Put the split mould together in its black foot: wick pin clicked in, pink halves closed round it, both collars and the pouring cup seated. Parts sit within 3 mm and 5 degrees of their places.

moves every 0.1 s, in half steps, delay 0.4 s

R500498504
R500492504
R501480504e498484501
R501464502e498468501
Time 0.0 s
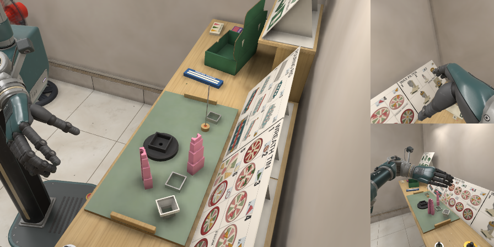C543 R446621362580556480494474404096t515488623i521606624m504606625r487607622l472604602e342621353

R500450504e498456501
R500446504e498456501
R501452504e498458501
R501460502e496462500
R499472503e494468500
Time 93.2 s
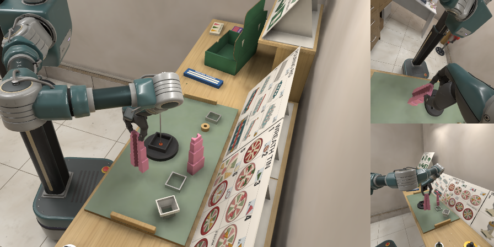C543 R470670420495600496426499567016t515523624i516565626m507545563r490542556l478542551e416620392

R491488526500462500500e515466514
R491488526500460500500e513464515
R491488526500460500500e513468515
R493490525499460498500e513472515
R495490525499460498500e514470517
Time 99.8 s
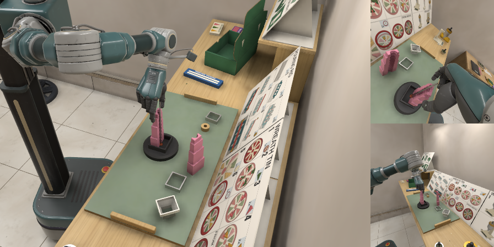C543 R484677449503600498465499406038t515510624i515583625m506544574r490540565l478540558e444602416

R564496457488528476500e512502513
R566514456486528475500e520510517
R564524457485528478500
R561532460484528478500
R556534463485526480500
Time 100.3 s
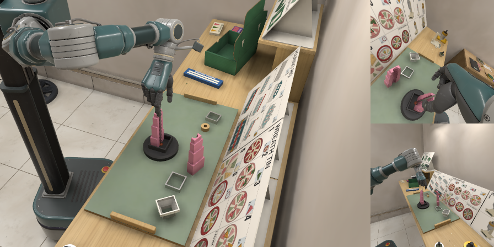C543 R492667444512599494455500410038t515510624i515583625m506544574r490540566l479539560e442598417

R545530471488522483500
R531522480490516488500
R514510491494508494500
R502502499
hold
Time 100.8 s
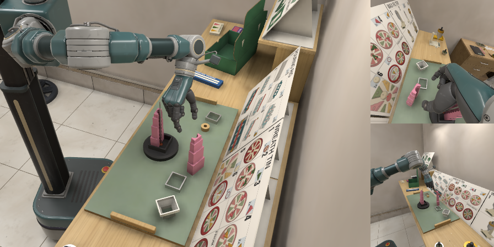C543 R508673432526594476435499424038t515510624i515583625m506544574r490540566l479539560e449603422

hold
R500508500t500502500i500497500
R503518497t500504500i500495500
R503522497t500504500i500495500
R503518497t500504500i500495500
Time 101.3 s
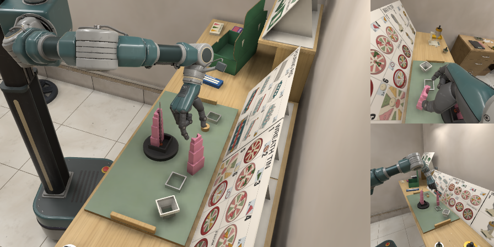C543 R513676429529591470429499429038t515510624i515583625m506544574r490540566l479539560e452605424

R501516497499500498500t500504500i500495500
R501512497t500504500i500495500
R500506500t500504500i500495500
Rt500504500i500496500
Rt500504500i500496500
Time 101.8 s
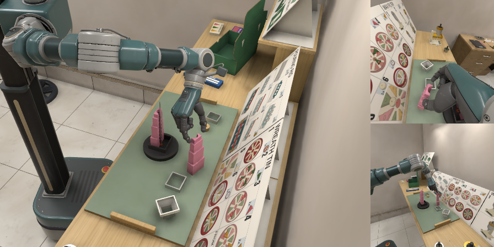C543 R514680427529591470429499429031t515514624i515578625m506544574r490540566l479539560e453607424

Rt500504500i500496500
Rt500505500i500496500
Rt500505500i500495500
Rt500505500i500495500
Rt500502499i500497499
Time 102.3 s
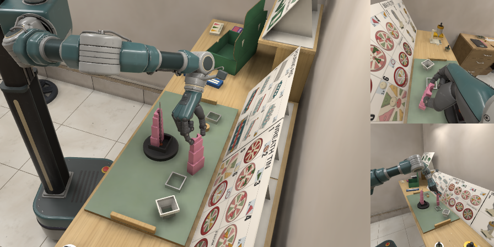C543 R514682427529591469429499430022t515520624i516571625m506544574r490540566l479539560e453608424

Rt500507498i500492498m500500499r500500498l500500498
Rt501513496i502487496m500500497r500500497l501500497
Rt501515496i502486496
Ri502486496m500500497r500500497l501501497
Rt501514497m500500497r500500497
R497492503m500500497l501501498
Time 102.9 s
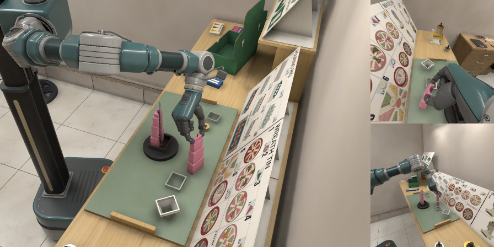C543 R514682427529591470429499429016t515524624i515567625m506544573r490540565l478539559e453608424

R497486503m500500497r500500497l500500498
R494476506500496500500
R487468511500492500500m500500497r500501497l500500498
R475460521500488500500
R467458527500484500500m500500497r500501498l500501498
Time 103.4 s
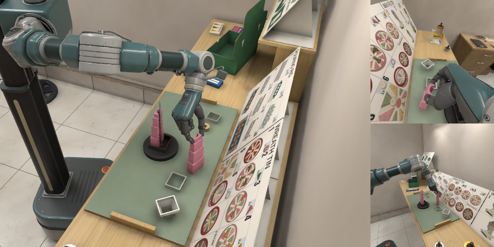C543 R514681427529591470429499429015t515525624i515567625m506544568r490540561l479540555e453608424

R458460539499478498500
R449464544499472498500e472468484
R444474547500470500500m500501499r499501499l500501499e472472484
R442482548500470500500e475478487
R444492543500476500500
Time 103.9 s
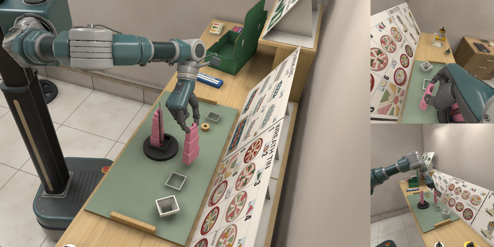C543 R510673431532591473437500423015t515525624i515567625m506544564r490541557l478540552e449603422

R449496537500480500500r500502499
R457502530501486502500
R466504524501490502500
R475504514
R483504507
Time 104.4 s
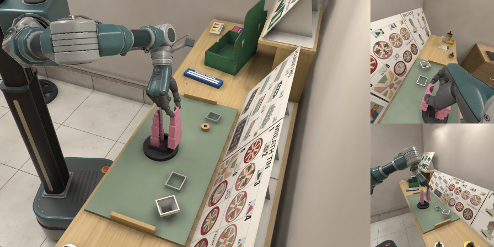C543 R497668443539590482457500410016t515525624i515567625m506545563r490542556l478542551e442597418

hold
R497500503
hold
hold
R491502505
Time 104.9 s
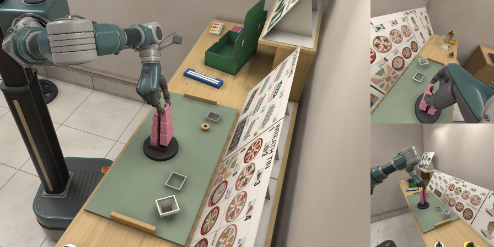C543 R490670447540590484463500407016t515525624i515567625m506545563r490543556l478542551e441596417

R486508509
R486514509
R492518507
R495522504
R497522503
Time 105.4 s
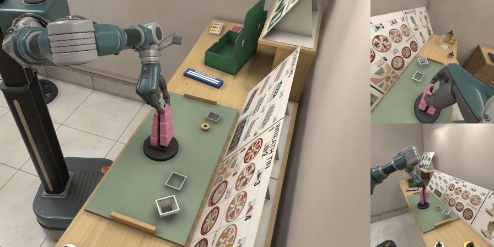C543 R489670448539591484463500407016t515525624i515567625m506545563r490543556l478542551e441596417

R499516503
R499512503
R494506502
R490502503
hold
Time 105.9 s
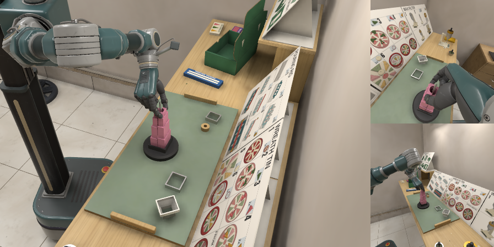C543 R488676448539591484463500407016t515525624i515567625m506545563r490543556l478542551e443599418

hold
hold
R497500503t501507499i501493499
Rt499500500i500499500
Rt500499500i500501500
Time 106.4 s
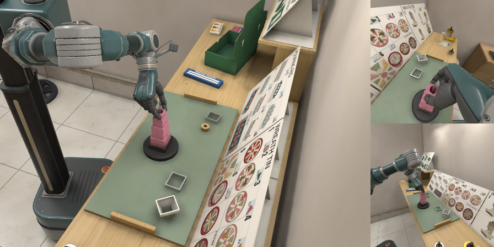C543 R487677449540590484463500407016t515525624i515567625m506545563r490543556l478542551e444600418

R499500503t500499500i500501500
Rt500498500i500502500
Rt500497500i500502500
Rt500492500i500509500m500499504r500498504l500499503
Rt500487500i500514500m500498507
Rt500484500i500517500m500498507r500498507l501498506
Rt500485500i500515500m500500506r500500504
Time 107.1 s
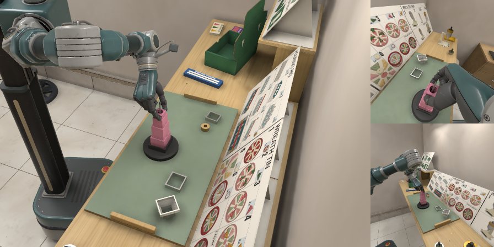C543 R487677449539591484463500407020t515523624i515570626m506545563r490543556l478542551e444600418

Rm500501504r500500504l500500503
Rm500501503r500500502l500500502
Rr500500502
Rr500500502
Rl501500501
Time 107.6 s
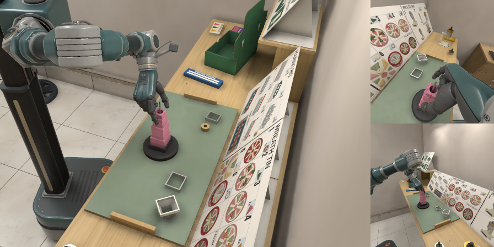C543 R487677449539591484463500407048t515504625i515590626m506543572r490541563l479539557e444600418

Rr500499501
R493486504
R485466507
R491446505500508500500
R510436497500520500500e490472507
R534438489500530500500e499474517
R551448484500538500500
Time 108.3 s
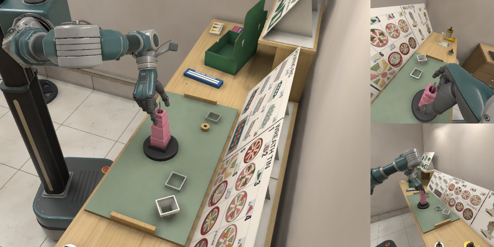C543 R487675449539591484463500407052t515501624i515592626m506544574r490540566l479539559e444599418

R559460481500540500500
R558466479500540500500
R552478479500540500500
R541492478500540500500
R530512476500540500500
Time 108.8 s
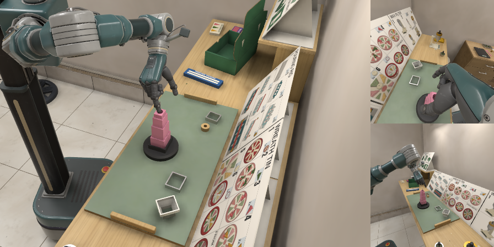C543 R493661446535591476443500418052t515501624i515592626m506544574r490540566l479539559e443593421

R519530475500540500500
R510546474500540500500
R502560474500540500500
R497566471500540500500
R495570472500540500500
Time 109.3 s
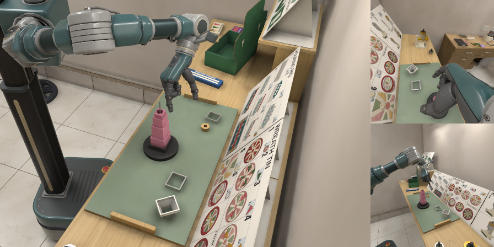C543 R504660439523591466418500443052t515501624i515592626m506544574r490540566l479539559e450596427

R495570472500540500500
R495570472500540500500
R495568472500540500500e513548502
R495568472502540499500e516552503
R497568471502540499500e514554506
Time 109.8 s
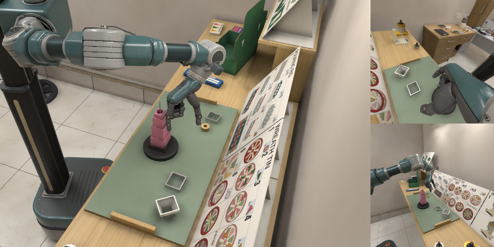C543 R504676431509591460403499476052t515501624i515592626m506544574r490540566l479539559e455607428

R497570470502540499500
R497568470499538498500
R495568472499538498500
R495558477502534499500
R496544482502526499500
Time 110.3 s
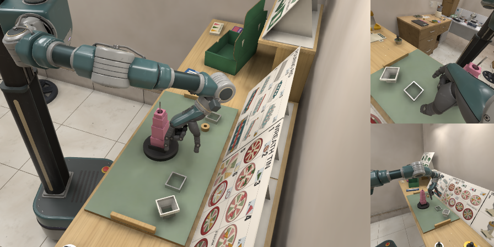C543 R503694424494591460401499512052t515501624i515592626m506544574r490540566l479539559e459620428

R497526490499514498500
R497510497499506498500
R496500501
R496498501500500500500
hold
